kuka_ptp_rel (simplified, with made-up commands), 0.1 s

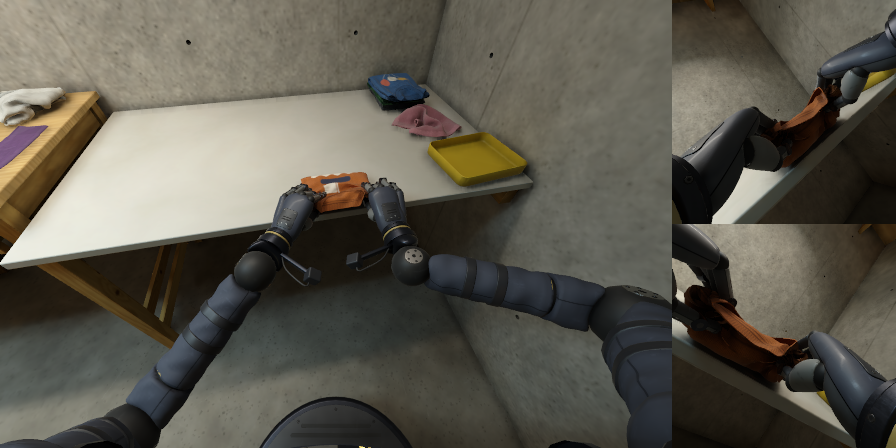R joints 50 41 -81 113 -38 -59 96, 599 -80 33, 79 17 -59, 58 13 81, 0, tips 24 58 116, 20 82 129, 4 47 125, -12 69 122, -27 71 109. L joints 10 19 -31 115 -12 -26 33, 571 44 32, 74 -33 -59, -54 24 -81, 0, tips 22 -53 117, 20 -80 129, 5 -52 128, -13 -70 122, -27 -87 109. Torso joints 548. Base. Head 0 49. Camera 128 0 477, 66 0 -75, 0 -100 0

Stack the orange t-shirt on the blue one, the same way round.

R: PTP_REL {A1 1.18, A2 0.14, A3 0.44, A4 0.48, A5 2.69, A6 0.07, A7 -1.60}
L: PTP_REL {A1 1.82, A2 0.47, A3 -0.53, A4 0.66, A5 1.77, A6 -2.54, A7 -0.41}
L: SET_index({index_x 0.0, index_y 1.4, index_z 0.0})
